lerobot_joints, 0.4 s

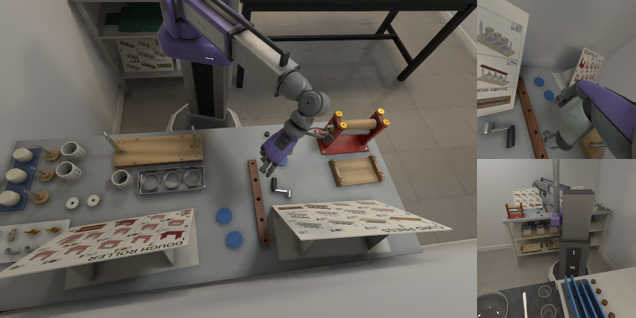R joints -46 95 193 -37 -89 81, 618 428 1056, 0 0 -100, 80 -60 0, 57, tips 15 12 122, 23 84 123, 6 84 123, -8 32 78, -18 32 70. Torso joints 696. Base. Camera 933 317 1705, -44 -1 -90, -16 98 7
{"j1.pos": -45.6, "j2.pos": 95.2, "j3.pos": 193.1, "j4.pos": -36.6, "j5.pos": -89.3, "j6.pos": 80.8, "grip.pos": 61, "thumb_x.pos": 14.5, "thumb_y.pos": 11.7, "thumb_z.pos": 122.0, "index_x.pos": 23.4, "index_y.pos": 83.7, "index_z.pos": 123.4, "middle_x.pos": 6.3, "middle_y.pos": 84.1, "middle_z.pos": 122.9, "ring_x.pos": -8.3, "ring_y.pos": 31.7, "ring_z.pos": 77.8, "little_x.pos": -18.3, "little_y.pos": 32.2, "little_z.pos": 70.4, "t1.pos": 696.2, "forward.pos": 0.0, "left.pos": 0.0, "turn_left.pos": 0.0}

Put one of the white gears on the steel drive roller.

{"j1.pos": -35.6, "j2.pos": 93.6, "j3.pos": 191.0, "j4.pos": -37.0, "j5.pos": -88.2, "j6.pos": 82.0, "grip.pos": 62, "thumb_x.pos": 14.6, "thumb_y.pos": 11.5, "thumb_z.pos": 122.0, "index_x.pos": 23.3, "index_y.pos": 83.9, "index_z.pos": 123.4, "middle_x.pos": 6.2, "middle_y.pos": 84.3, "middle_z.pos": 123.0, "ring_x.pos": -8.3, "ring_y.pos": 31.3, "ring_z.pos": 76.6, "little_x.pos": -17.9, "little_y.pos": 32.4, "little_z.pos": 70.4, "t1.pos": 696.2, "forward.pos": 0.0, "left.pos": -0.2, "turn_left.pos": 0.0}
